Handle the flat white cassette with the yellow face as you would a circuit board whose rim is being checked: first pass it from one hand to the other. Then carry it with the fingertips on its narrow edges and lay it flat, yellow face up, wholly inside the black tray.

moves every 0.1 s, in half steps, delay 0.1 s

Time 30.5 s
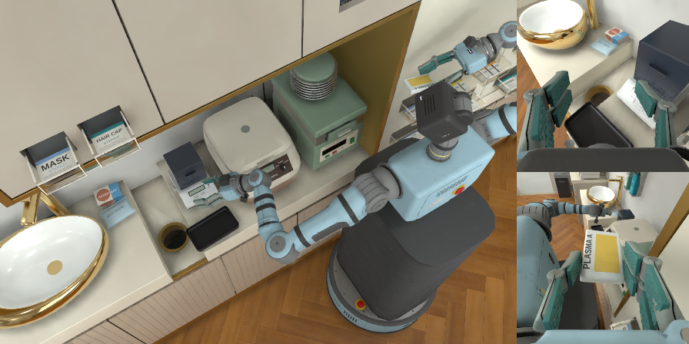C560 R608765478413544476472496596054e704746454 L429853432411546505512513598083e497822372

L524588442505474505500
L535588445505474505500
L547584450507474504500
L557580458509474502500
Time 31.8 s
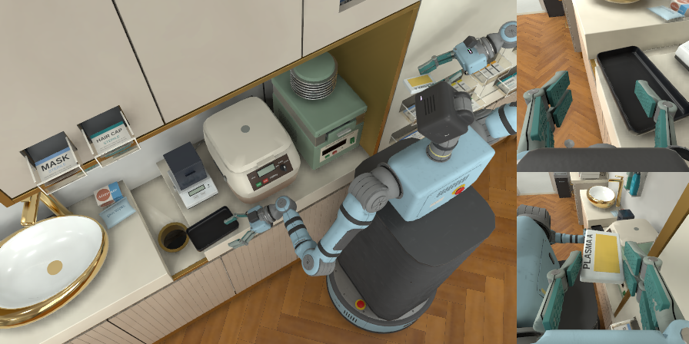C560 R608765478413544476472496596054e704746454 L450888412413542475473500596084e525854372

hold
hold
L498500501
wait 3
L502512499
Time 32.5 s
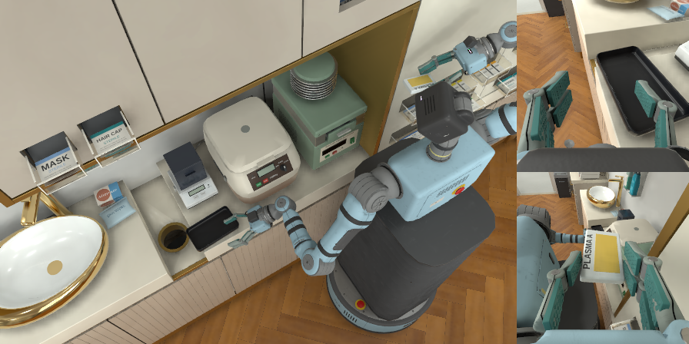C560 R608765478413544476472496596054e704746454 L449888412413542475473500596084e524854372

L502526499
L502534499
L504538499500498500500
L504530501
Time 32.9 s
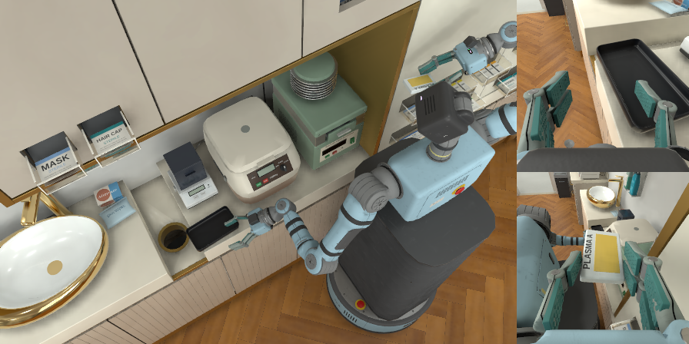C560 R608765478413544476472496596054e704746454 L450894411413542475472500596083e527857374

L502520501
L500516500
L500512500
L500506500
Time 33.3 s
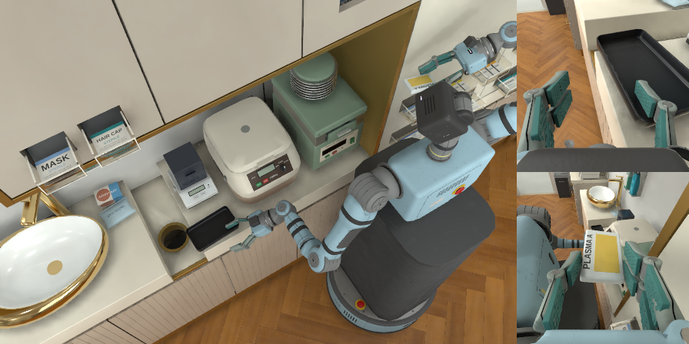C560 R608765478413544476472496596054e704746454 L450899412413542474472500596083e530859376

hold
hold
L502500499500502500486
hold
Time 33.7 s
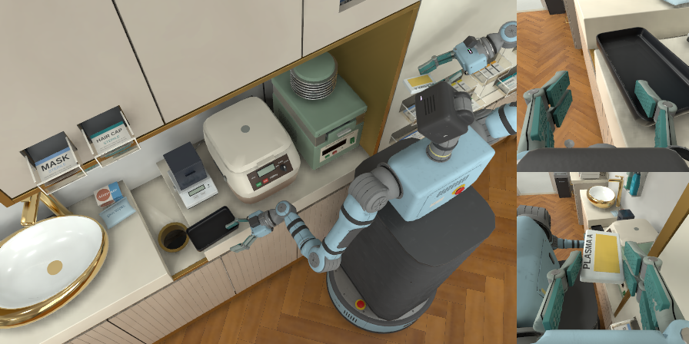C560 R608765478413544476472496596054e704746454 L450899412413542475472500596084e530859376

L500500500500500500500
hold
hold
L500500500500500500485
